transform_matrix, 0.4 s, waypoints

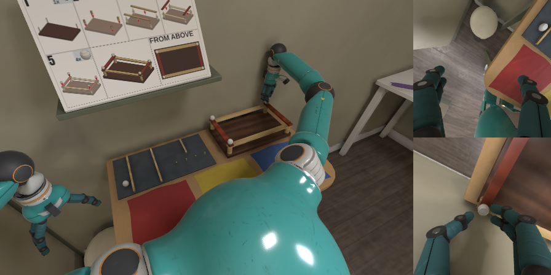R 530 -609 118, 3 -2 -100, -33 95 -3, 29, tips 0 -23 145, 12 23 147, -12 23 147. L 332 330 184, 1 -1 -100, 34 -94 1, 126, tips 0 75 145, 12 -74 147, -12 -74 147. Base. Camera -74 147 719, 61 -38 -69, -55 -84 -3
right matrix: -0.945 -0.325 0.031 0.530 -0.326 0.945 -0.021 -0.609 -0.023 -0.030 -0.999 0.118; gripper: 0.029; thumb: 0.000 -0.023 0.145; index: 0.012 0.023 0.147; middle: -0.012 0.023 0.147
left matrix: 0.940 0.340 0.005 0.332 0.340 -0.940 -0.006 0.330 0.003 0.007 -1.000 0.184; gripper: 0.126; thumb: 0.000 0.075 0.145; index: 0.012 -0.074 0.147; middle: -0.012 -0.074 0.147
base: 0.000 0.000 0.000

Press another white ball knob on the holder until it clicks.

right matrix: -0.945 -0.325 0.031 0.530 -0.326 0.945 -0.021 -0.609 -0.023 -0.030 -0.999 0.112; gripper: 0.028; thumb: 0.000 -0.023 0.146; index: 0.012 0.022 0.146; middle: -0.012 0.022 0.146
